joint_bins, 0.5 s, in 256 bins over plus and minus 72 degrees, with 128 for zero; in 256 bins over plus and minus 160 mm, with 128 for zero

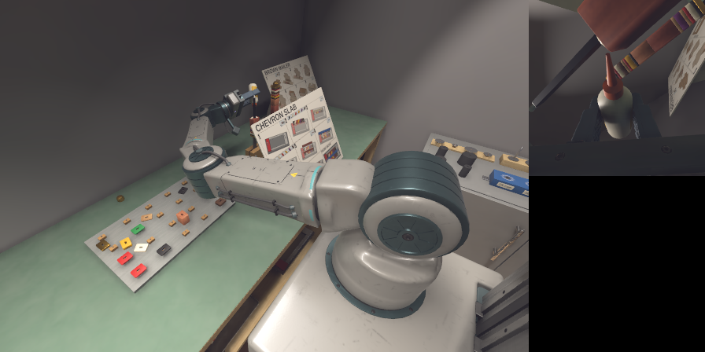R joints -11 106 -95 56 1 63 48, 641 -395 243, -27 -94 19, 55 -31 -78, 31. Torso joints 586. Base. Camera 82 300 562, 46 -63 -62, -80 -60 1

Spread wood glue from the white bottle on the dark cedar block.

118 106 137 147 130 106 107 61 128 128 128 128
